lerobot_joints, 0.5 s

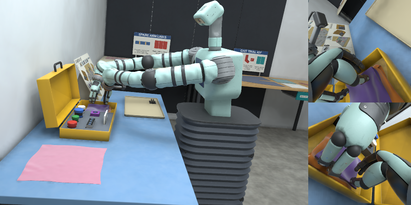R joints 79 34 -67 43 132 -67 -52, 661 -124 55, 11 1 -99, 19 98 3, 17, tips 13 24 104, 18 53 105, 4 54 105. L joints 84 10 -67 47 -106 56 130, 588 -124 54, 11 0 -99, -20 98 -2, 16, tips 13 -25 104, 17 -54 105, 3 -54 105. Torso joints 225. Base. Camera 448 1307 488, -9 -96 -28, -99 6 11
{"right_j1.pos": 78.9, "right_j2.pos": 33.9, "right_j3.pos": -66.7, "right_j4.pos": 42.6, "right_j5.pos": 132.3, "right_j6.pos": -66.9, "right_j7.pos": -52.0, "right_grip.pos": 20, "right_thumb_x.pos": 12.8, "right_thumb_y.pos": 24.4, "right_thumb_z.pos": 104.3, "right_index_x.pos": 17.7, "right_index_y.pos": 53.4, "right_index_z.pos": 105.1, "right_middle_x.pos": 3.5, "right_middle_y.pos": 53.7, "right_middle_z.pos": 105.0, "left_j1.pos": 83.8, "left_j2.pos": 10.1, "left_j3.pos": -67.4, "left_j4.pos": 47.0, "left_j5.pos": -106.2, "left_j6.pos": 55.7, "left_j7.pos": 130.2, "left_grip.pos": 20, "left_thumb_x.pos": 12.7, "left_thumb_y.pos": -24.8, "left_thumb_z.pos": 104.5, "left_index_x.pos": 17.4, "left_index_y.pos": -53.7, "left_index_z.pos": 105.1, "left_middle_x.pos": 3.3, "left_middle_y.pos": -53.6, "left_middle_z.pos": 105.1, "t1.pos": 225.2, "forward.pos": 0.0, "left.pos": 0.0, "turn_left.pos": 0.0}

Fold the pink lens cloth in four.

{"right_j1.pos": 81.5, "right_j2.pos": 36.4, "right_j3.pos": -66.5, "right_j4.pos": 46.4, "right_j5.pos": 132.3, "right_j6.pos": -69.3, "right_j7.pos": -46.4, "right_grip.pos": 21, "right_thumb_x.pos": 12.8, "right_thumb_y.pos": 24.5, "right_thumb_z.pos": 104.4, "right_index_x.pos": 17.7, "right_index_y.pos": 54.2, "right_index_z.pos": 105.7, "right_middle_x.pos": 3.4, "right_middle_y.pos": 53.8, "right_middle_z.pos": 104.7, "left_j1.pos": 86.6, "left_j2.pos": 13.3, "left_j3.pos": -67.4, "left_j4.pos": 52.0, "left_j5.pos": -106.5, "left_j6.pos": 58.5, "left_j7.pos": 133.3, "left_grip.pos": 20, "left_thumb_x.pos": 13.1, "left_thumb_y.pos": -24.5, "left_thumb_z.pos": 104.0, "left_index_x.pos": 17.4, "left_index_y.pos": -54.5, "left_index_z.pos": 105.6, "left_middle_x.pos": 3.4, "left_middle_y.pos": -53.5, "left_middle_z.pos": 105.1, "t1.pos": 225.2, "forward.pos": 0.0, "left.pos": -0.1, "turn_left.pos": 0.0}
